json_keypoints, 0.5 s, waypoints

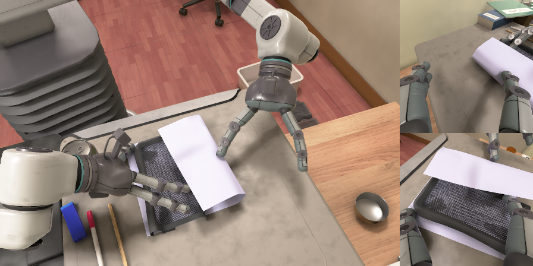R 549 114 49, -2 73 -68, 97 18 17, 126, tips 0 -98 131, 12 74 147, -12 102 130. L 645 284 85, 60 -60 -53, -74 -66 -8, 126, tips 0 75 145, 12 -74 147, -12 -74 147. Camera 875 51 571, -55 27 -79, 51 86 -7
{"right": {"points": [551.2, 26.0, 130.6, 478.4, 101.4, 37.0, 620.1, 127.0, 61.3], "thumb": [0.0, -98.1, 131.3], "index": [11.5, 73.9, 146.5], "middle": [-11.5, 101.6, 129.8]}, "left": {"points": [573.0, 356.3, 148.9, 590.2, 235.6, 79.1, 698.9, 332.4, 91.4], "thumb": [0.0, 74.9, 145.3], "index": [11.5, -74.1, 146.5], "middle": [-11.5, -74.0, 146.7]}}

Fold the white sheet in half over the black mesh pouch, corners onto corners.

{"right": {"points": [548.6, 25.1, 127.5, 477.8, 100.4, 32.4, 618.8, 126.4, 60.1], "thumb": [0.0, -87.9, 136.9], "index": [11.5, 74.5, 146.7], "middle": [-11.5, 101.9, 129.5]}, "left": {"points": [572.7, 355.9, 149.1, 589.9, 235.2, 79.3, 698.6, 332.0, 91.6], "thumb": [0.0, 75.5, 145.6], "middle": [-11.5, -73.3, 147.2]}}
